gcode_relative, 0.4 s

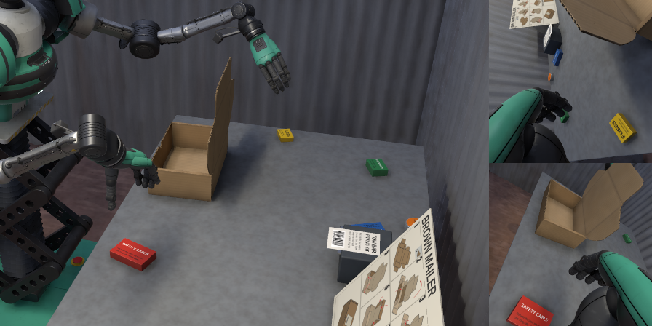R 480 -369 958, -1 2 -100, 31 95 1, 85, tips 15 -3 125, 21 96 126, 4 96 125, -13 97 122, -28 98 106. L 701 282 956, 46 18 -87, -34 94 1, 85, tips 14 4 124, 21 -96 125, 4 -97 126, -13 -97 122, -28 -98 106. Base. Camera 899 -1416 1727, -14 84 -53, 98 18 4

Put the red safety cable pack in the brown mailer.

T1 G91 G1 X0.2 Y0.3 Z-36.0 A0.0 B0.0 C0.0 S85.0
T2 G91 G1 X0.8 Y-0.4 Z-35.8
